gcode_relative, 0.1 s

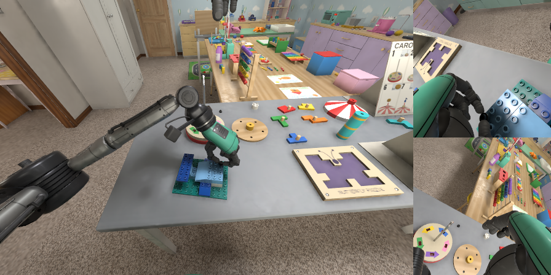R 545 15 394, 0 0 -100, 100 0 0, 96, tips 15 -12 123, 21 106 124, 4 106 125, -13 107 122, -28 104 102. L 469 -9 46, 0 1 -100, 31 95 1, 5, tips 18 -32 107, 19 -58 108, 6 -45 63, -10 -43 56, -22 -42 51. Base. Head 5 28. Camera 214 8 405, 71 8 -70, 8 -100 -2

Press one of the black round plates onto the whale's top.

T2 G91 G1 X1.0 Y1.4 Z8.5 A0.0 B0.0 C0.0 S9.6
T2 M100 (thumb) 0.0 2.4 0.5
T2 M100 (index) -0.4 -3.4 0.0
T2 M100 (middle) 0.0 -0.3 2.4
T2 M100 (ring) 0.0 1.1 1.1
